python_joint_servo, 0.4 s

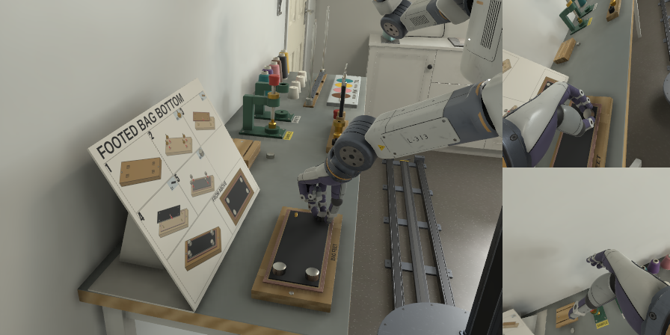R joints 39 64 4 116 -113 84 -91, 544 -362 459, 49 66 -57, 75 -65 -11, 96, tips 15 -12 123, 21 106 124, 4 106 125, -13 107 122, -28 104 102. L joints 82 66 -116 106 100 -27 -36, 469 251 42, 0 1 -100, -46 89 1, 14, tips 16 -33 124, 23 -61 125, 6 -63 125, -10 -42 56, -22 -42 51. Torso joints 782. Base. Camera 576 1036 515, 5 -90 -43, -100 -6 2
right.servo_j([0.680, 1.111, 0.064, 2.033, -1.972, 1.463, -1.587])
right.gripper.move(0.096)
right.move_thumb(0.015, -0.012, 0.123)
right.move_index(0.021, 0.106, 0.124)
right.move_middle(0.004, 0.106, 0.125)
right.move_ring(-0.013, 0.107, 0.122)
right.move_little(-0.028, 0.104, 0.102)
left.servo_j([1.440, 1.144, -2.019, 1.845, 1.753, -0.465, -0.633])
left.gripper.move(0.014)
left.move_thumb(0.016, -0.033, 0.124)
left.move_index(0.023, -0.061, 0.125)
left.move_middle(0.006, -0.063, 0.125)
left.move_ring(-0.010, -0.042, 0.056)
left.move_little(-0.022, -0.042, 0.051)
torso.move(0.782)
base.move(0.000, 0.000, 0.000)

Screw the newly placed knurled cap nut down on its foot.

right.servo_j([0.675, 1.111, 0.066, 2.030, -1.971, 1.460, -1.589])
left.servo_j([1.256, 1.037, -1.727, 1.617, 2.079, -0.934, -1.428])
left.gripper.move(0.000)
left.move_thumb(0.014, -0.046, 0.120)
left.move_index(0.023, -0.057, 0.124)
left.move_middle(0.006, -0.056, 0.122)
left.move_ring(-0.010, -0.044, 0.056)
left.move_little(-0.021, -0.041, 0.051)
